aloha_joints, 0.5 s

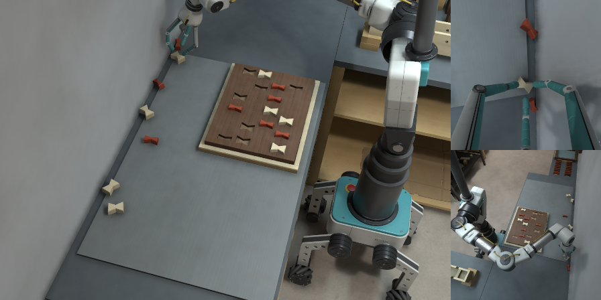R joints 100 26 -86 77 77 -84 84, 810 -133 874, 27 0 -96, 81 -54 23, 36, tips 0 -24 200, 22 12 200, -21 12 200. Torso joints 226. Base. Camera 257 1370 2259, 15 -61 -78, -96 -27 2
[1.742, 0.459, -1.505, 1.346, 1.344, -1.464, 1.462, 0.21, 0.000, -0.024, 0.200, 0.022, 0.012, 0.200, -0.021, 0.012, 0.200, 0.226, 0.000, 0.000, 0.000]

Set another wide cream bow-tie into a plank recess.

[1.718, 0.459, -1.512, 1.347, 1.321, -1.444, 1.472, 0.21, 0.000, -0.025, 0.200, 0.022, 0.013, 0.200, -0.021, 0.013, 0.200, 0.226, 0.000, 0.000, 0.000]
